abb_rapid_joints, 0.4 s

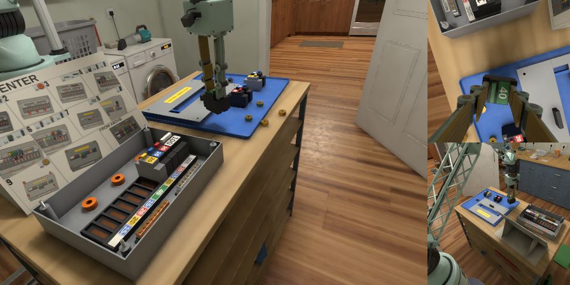R joints -9 48 85 0 47 -59, 911 142 1026, 1 0 -100, -93 38 -1, 43. Torso joints 220. Base. Camera 1305 -487 1312, -46 69 -55, 86 51 -9
MoveAbsJ [-9.2,48.0,84.6,0.0,47.0,-58.7], vmax, fine, tool0;
g_MoveTo 43.0;
Set_torso [220.3];
Set_base [0.0,0.0,0.0];

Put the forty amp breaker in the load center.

MoveAbsJ [-5.5,45.4,84.6,-0.1,49.9,-32.4], vmax, fine, tool0;
g_MoveTo 33.3;
